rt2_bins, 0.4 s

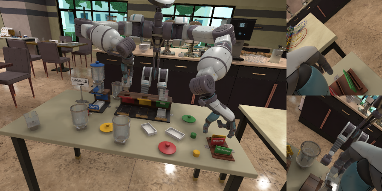R 574 -137 986, -1 0 -100, -100 0 1, 50, tips 22 22 153, 30 92 154, 6 92 154. L 876 397 871, -6 2 -100, -11 -99 -1, 59, tips 21 -4 153, 21 -112 155, 8 -54 92. Base. Camera 1546 116 1316, -91 -13 -41, -16 98 6

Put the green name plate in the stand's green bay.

0 123 132 117 128 128 130 181 128 128 128 128 128 128 128 128 128 146 151 113 127 121 126 128 128 128 128 128 128 128 128 128 128 128 128 128
